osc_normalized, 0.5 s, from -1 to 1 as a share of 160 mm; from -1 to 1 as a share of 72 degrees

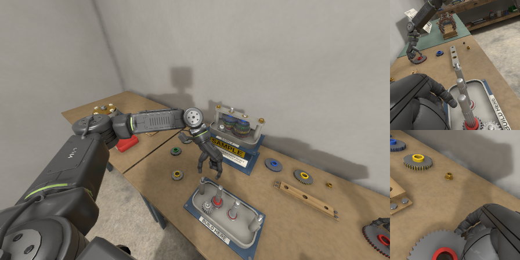R 500 -509 18, -18 41 -89, 98 10 -15, 36, tips 13 6 105, 12 72 105, 5 36 57, -8 34 51, -18 33 46. L 396 90 175, -39 1 -92, 1 100 0, 32, tips 13 -8 105, 13 -69 105, 5 -37 62, -8 -34 55, -18 -32 50. Base. Camera 134 32 577, 72 31 -62, 39 -92 0

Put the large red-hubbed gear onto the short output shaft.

[-0.106, 0.423, 0.347, 0.000, -0.001, 0.074, 0.49, 0.000, 0.000, 0.000, 0.000, 0.000, 0.000, 0.000, 0.000, -0.015, 0.001, 0.002, -0.018, -0.003, 0.007, -0.014, -0.001, -0.001, 0.001, 0.000, 0.000, 0.000, 0.21, 0.000, 0.000, 0.000, 0.000, 0.000, 0.000, 0.000, 0.000, 0.000, 0.000, 0.000, 0.000, 0.000, 0.000, 0.000, 0.000, 0.000, 0.000]
